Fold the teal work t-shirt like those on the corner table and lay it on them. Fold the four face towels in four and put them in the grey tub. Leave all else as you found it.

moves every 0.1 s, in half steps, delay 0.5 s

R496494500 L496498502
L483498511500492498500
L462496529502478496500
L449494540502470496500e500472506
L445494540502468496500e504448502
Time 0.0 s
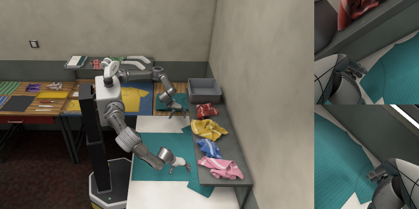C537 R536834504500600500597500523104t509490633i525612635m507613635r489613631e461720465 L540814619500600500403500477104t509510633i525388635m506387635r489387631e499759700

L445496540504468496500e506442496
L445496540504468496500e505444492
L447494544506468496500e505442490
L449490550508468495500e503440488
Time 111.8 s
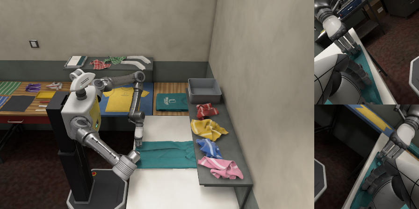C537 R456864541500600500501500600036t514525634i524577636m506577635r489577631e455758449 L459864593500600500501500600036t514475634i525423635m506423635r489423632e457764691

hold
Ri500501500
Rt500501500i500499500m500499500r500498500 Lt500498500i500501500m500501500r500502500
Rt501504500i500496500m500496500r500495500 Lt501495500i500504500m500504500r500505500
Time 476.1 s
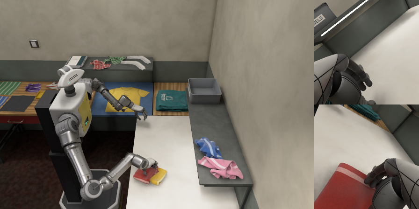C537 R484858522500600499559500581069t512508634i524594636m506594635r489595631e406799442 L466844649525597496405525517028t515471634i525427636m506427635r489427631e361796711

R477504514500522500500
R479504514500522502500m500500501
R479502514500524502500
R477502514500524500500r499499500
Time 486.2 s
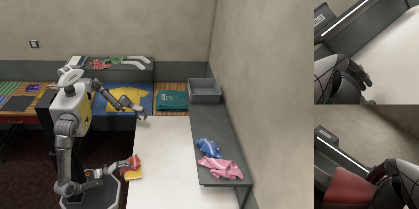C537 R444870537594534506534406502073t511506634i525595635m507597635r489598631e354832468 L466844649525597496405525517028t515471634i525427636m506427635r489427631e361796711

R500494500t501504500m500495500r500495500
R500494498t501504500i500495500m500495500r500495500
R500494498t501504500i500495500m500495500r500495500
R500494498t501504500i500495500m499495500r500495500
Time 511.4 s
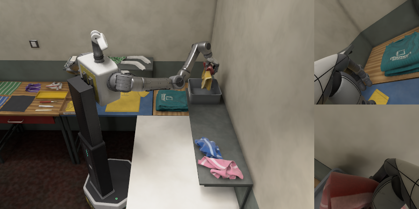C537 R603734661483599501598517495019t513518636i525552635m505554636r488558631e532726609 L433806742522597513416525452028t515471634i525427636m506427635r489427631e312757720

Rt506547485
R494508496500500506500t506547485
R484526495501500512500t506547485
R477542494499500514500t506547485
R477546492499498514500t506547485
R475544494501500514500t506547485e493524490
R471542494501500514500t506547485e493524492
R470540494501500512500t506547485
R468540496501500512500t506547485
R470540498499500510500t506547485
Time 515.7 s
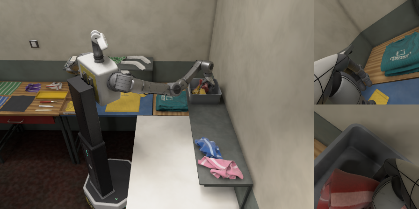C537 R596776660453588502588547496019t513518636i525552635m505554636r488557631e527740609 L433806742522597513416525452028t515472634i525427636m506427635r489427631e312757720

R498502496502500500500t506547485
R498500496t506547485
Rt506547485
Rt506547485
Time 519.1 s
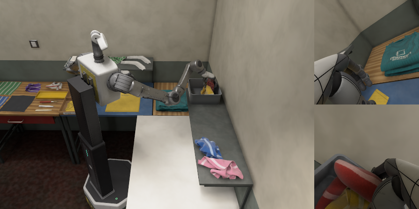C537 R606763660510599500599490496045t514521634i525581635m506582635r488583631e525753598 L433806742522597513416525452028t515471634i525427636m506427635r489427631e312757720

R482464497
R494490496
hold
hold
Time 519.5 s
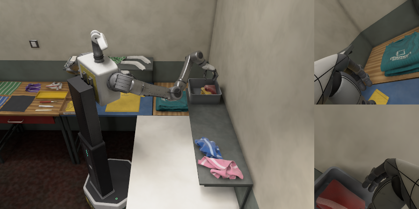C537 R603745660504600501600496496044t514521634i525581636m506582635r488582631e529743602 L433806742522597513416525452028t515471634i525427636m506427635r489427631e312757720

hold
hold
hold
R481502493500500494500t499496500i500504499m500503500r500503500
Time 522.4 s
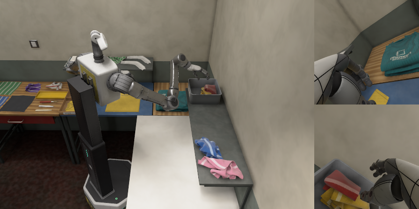C537 R580745655524597499597476496055t522570627i528641618m506642629r485630625e522760593 L433806742522597513416525452028t515471634i525427636m506427635r489427631e312757720

Re544452449
R502496494e550440440
Re548432444
Re544426447
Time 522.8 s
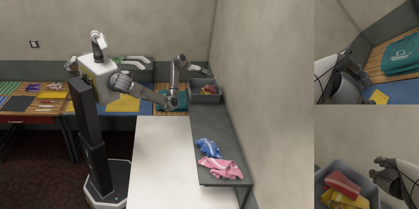C537 R580745655524597499597476496042t530602604i529655605m505665610r481656606e522760593 L433806742522597513416525452028t515471634i525427636m506427635r489427631e312757720

Re539422453
Re535416457
R500498496e524434470
Re511466485
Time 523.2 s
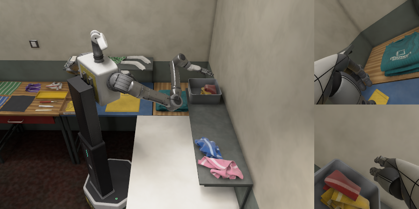C537 R580746655525597499597475496040t530604601i529655604m505666610r481656605e529752584 L433806742522597513416525452028t515471634i525427636m506427635r489427631e312757720

hold
hold
R483506509501498514500
R467514520500496528500
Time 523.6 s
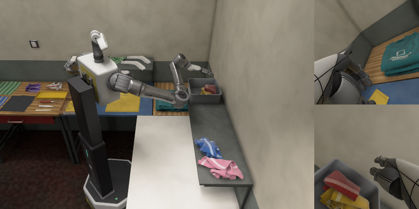C537 R580746655525597499597475496039t530605601i529655604m505666610r481657605e537735574 L433806742522597513416525452028t515471634i525427636m506427635r489427631e312757720

R462518527500496532500e500496530
R464520525500498534500e504482522
R463522519500498534500e505478516
R465526513500498534500e505480508
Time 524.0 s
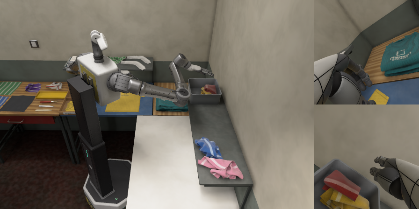C537 R580746655524597499597476496039t530605601i529655604m505666610r481657605e539731571 L433806742522597513416525452028t515471634i525427636m506427635r489427631e312757720

R468532504500498532500e504484500
R472536498502500532500e504486494
R478546496502500530500e505482490
R486552495500500526500e502494494
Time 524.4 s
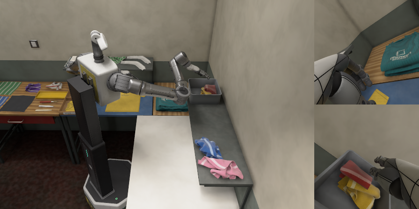C537 R572750660502600500600498498039t530605601i529655604m505666610r481657605e539730577 L433806742522597513416525452028t515471634i525427636m506427635r489427631e312757721

R496556496499500518500e496516500
R502556498501500512500e494524502
R502536498
R502510498
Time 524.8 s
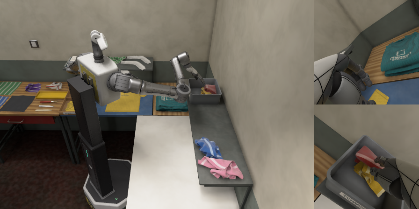C537 R564757663477597500597523500039t530605601i529655604m505666610r481657605e540726576 L433806742522597513416525452028t515471634i525427636m506427635r489427631e312757720

hold
R498498496
R498502496
R498514496500500498500
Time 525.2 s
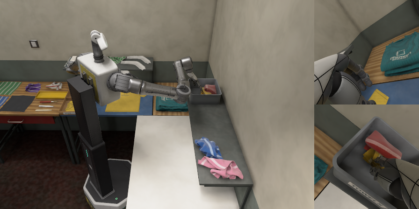C537 R562770663463593500593537499039t530605601i529655604m505666610r481657605e539728575 L433806742522597513416525452028t515471634i525427636m506427635r489427631e312757720

R500528496500500496500
R504528496501500492500
R510518497501500490500
R514512497501500488500
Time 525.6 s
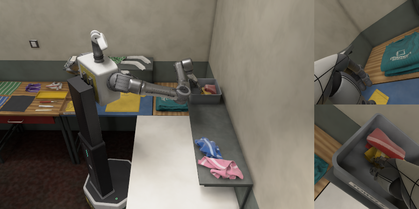C537 R563771663462593500593538500039t530605601i529655604m505666610r481657605e539729575 L433806742522597513416525452028t515471634i525427636m506427635r489427631e312757720

R514514497501500488500
R514512495499500490500
R516510497499502490500
R516508497501502490500
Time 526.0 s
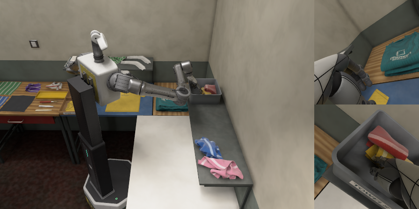C537 R563776662465594500594535500039t530605601i529655604m505666610r481657605e539731574 L433806742522597513416525452028t515471634i525427636m506427635r489427631e312757720

R514504497501500492500
R514486499
R514464499
R518446499500500504500
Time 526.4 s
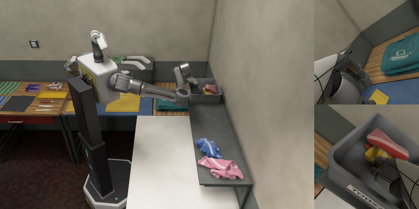C537 R567779662473596500596527500039t530605601i529655604m505665610r481657605e538733574 L433806742522597513416525452028t515471634i525427636m506427635r489427631e312757720

R524438500501500510500
R532440502499500516500
R536448501499500518500
R538460501501500516500
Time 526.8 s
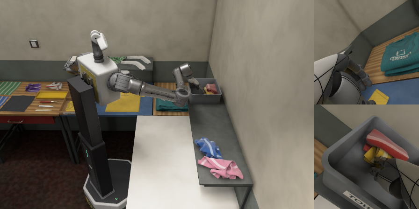C537 R570779662478598500598522499039t530605601i529655604m505665610r481657605e538733574 L433806742522597513416525452028t515471634i525427636m506427635r489427631e312757720

R534470500501500512500
R520482499500500506500
hold
hold
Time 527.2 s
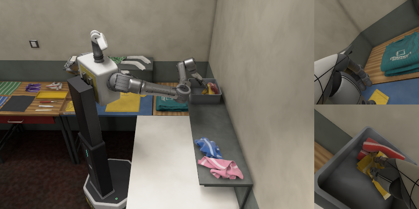C537 R576768663472596500596529499039t530605601i529655604m505665610r481657605e540726577 L433806742522597513416525452028t515471634i525427636m506427635r489427631e312757720

hold
hold
R486500479500500504500e503496482
R473504462501500508500m500501498
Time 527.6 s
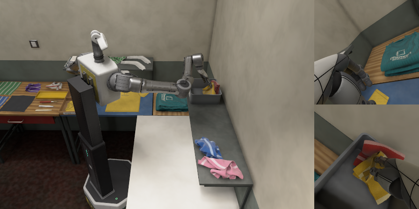C537 R582761663462592501592538499039t530605601i529655604m505665611r481657605e541721582 L433806742522597513416525452028t515471634i525427636m506427635r489427631e312757720

R475520460501500510500
R482536469499500510500m500501500
R489538485499500508500
R494530498500500506500m500499501
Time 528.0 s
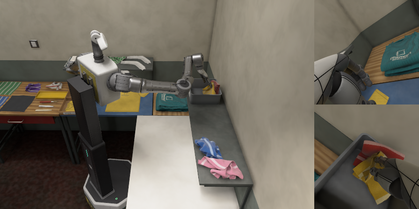C537 R582761663462593501593538499039t530605601i529655604m505665611r481657605e541721582 L433806742522597513416525452028t515471634i525427636m506427635r489427631e312757720

R497514512m500500499
R498502522500500502500m500502497
R498496526500500502500m500503497
R498494528500500502500
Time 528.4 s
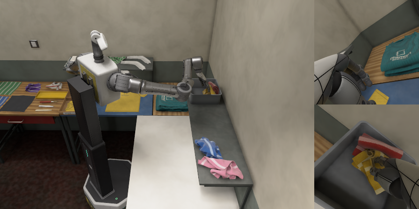C537 R577765656457590501590543499040t530605601i529655604m505667609r481657605e541723574 L433806741522597513416525452028t515471634i525427636m506427635r489427631e312757720

R498496528m500502497
R498498530
R500498530m500499500
R502496528
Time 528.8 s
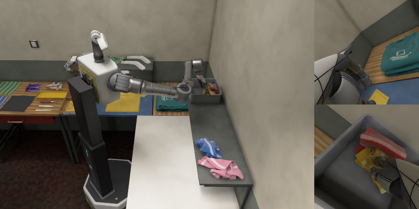C537 R577770659454589501589546499039t530605601i529655604m505664613r481657605e540725576 L433806742522597513416525452028t515471634i525427636m506427635r489427631e312757720

R511490511
R518488495m501500500
R521492482
R519500481
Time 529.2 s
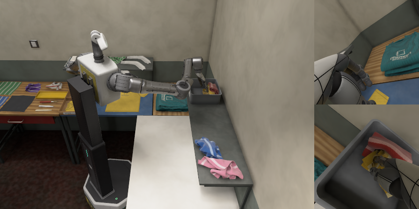C537 R577769665453588501588547499040t530605601i529655604m504666609r481657605e540724584 L433806742522597513416525452028t515471634i525427636m506427635r489427631e312757720

R511502485
hold
hold
hold
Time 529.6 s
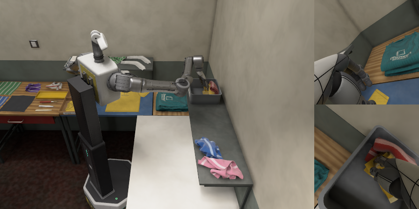C537 R579768669453588500588547499039t530605601i529655604m504665610r481657605e539723588 L433806742522597513416525452028t515471634i525427636m506427635r489427631e312757720

hold
hold
R498500496
R498504496
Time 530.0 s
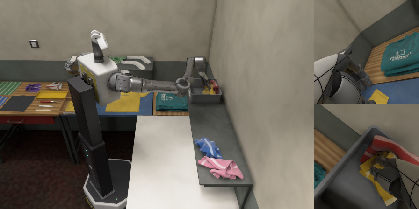C537 R582768666453588501588547499039t530605601i529655604m505665610r481657605e539723587 L433806742522597513416525452028t515471634i525427636m506427635r489427631e312757720

R500508496
R500510496
R498510494
Rm499500500
hold
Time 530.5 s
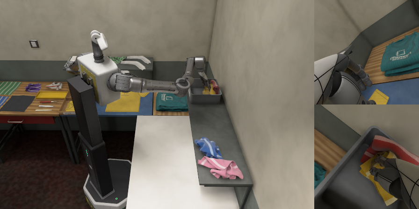C537 R582768667453588501588547499039t530605601i529655604m505665610r481657605e539723587 L433806742522597513416525452028t515471634i525427636m506427635r489427631e312757720

hold
Rm499500501
hold
hold
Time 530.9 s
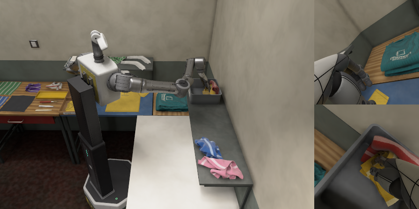C537 R582770666453588501588547499039t530605601i529655604m505666610r481657605e539724587 L433806742522597513416525452028t515471634i525427636m506427635r489427631e312757720

hold
hold
R500502498500500502500m498500500
R502504498500500504500
R502504498500500506500
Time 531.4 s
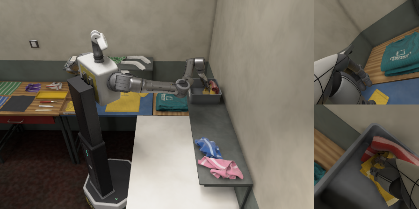C537 R582771666453588501588547499040t530605601i529655604m505666610r481657605e539724587 L433806742522597513416525452028t515471634i525427636m506427635r489427631e312757720

R500502496500500506500m499499500
hold
hold
hold
Rm500498502
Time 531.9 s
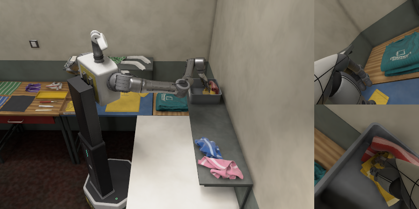C537 R582771666452588501588548500040t530605601i529655604m505666610r481657605e539724587 L433806742522597513416525452028t515471634i525427636m506427635r489427631e312757720

R488502495m500498503
R476500496
R470500496
R470500496m500497504
R470500496
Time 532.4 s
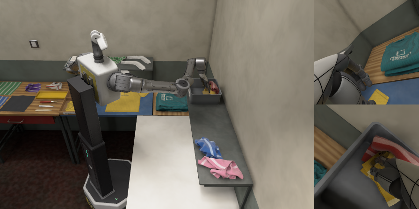C537 R582771666451587501587549500040t530605601i529655604m504666608r481657605e539724588 L433806742522597513416525452028t515471634i525427636m506427635r489427631e312757720

R470500496
R470500498m500497503e500502494
R474500498e500500494
R484498497
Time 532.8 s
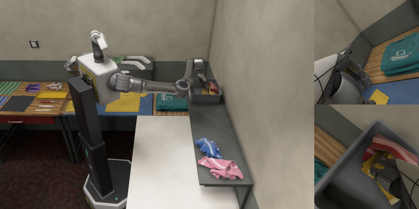C537 R578771666451587501587549500040t530605601i529655604m504667609r481657605e539725586 L433806742522597513416525452028t515471634i525427636m506427635r489427631e312757720

hold
Rm500501499
Rm500502498
R498498496
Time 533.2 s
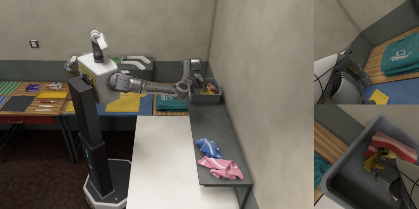C537 R572771666451587501587549500039t530605601i529655604m504665612r481657605e539727583 L433806742522597513416525452028t515471634i525427636m506427635r489427631e312757720

hold
hold
hold
R498476496500500498500
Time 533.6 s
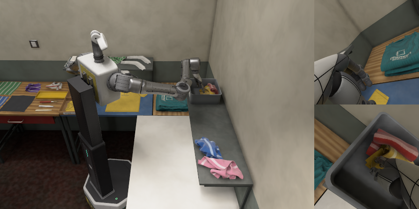C537 R570771666450587501587550500039t530605601i529655604m504664612r481657605e539727582 L433806742522597513416525452028t515471634i525427636m506427635r489427631e312757720

R498452494500500496500
R495440490499500490500
R493440486501500486500
R495442484501500482500
R495446482500500478500e509462479
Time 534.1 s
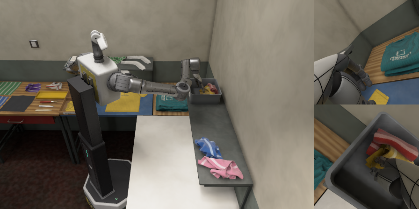C537 R570771666450587501587550500039t530605601i529655604m504665611r481657605e539727582 L433806742522597513416525452028t515471634i525427636m506427635r489427631e312757720

R499454480500500474500e508456471
R500464478500500474500e506464473
R502466478500500474500
R503468480500500476500
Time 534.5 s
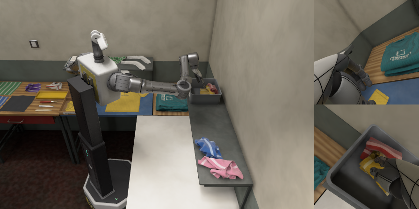C537 R569759664458591501591542499039t530605601i529655604m504665611r481657605e541722580 L433806742522597513416525452028t515471634i525427636m506427635r489427631e312757720

R501480486499500484500
hold
hold
hold
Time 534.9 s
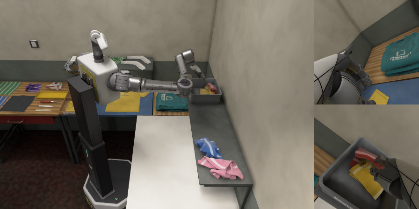C537 R570750660477597501597523499039t530605601i529655604m504665611r481657605e542714573 L433806742522597513416525452028t515472634i525427636m506427635r489427631e312757720

hold
hold
R499514508500500506500
R501532520501500514500
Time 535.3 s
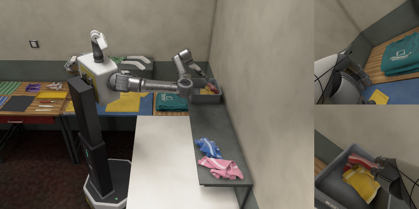C537 R571747658486599500599514499039t530605601i529655604m504665611r481657605e542712570 L433806742522597513416525452028t515471634i525427636m506427635r489427631e312757720

R502540524501500516500
R502540526501500516500
R504538524501500516500
R507536520499500514500
R515536515501500512500
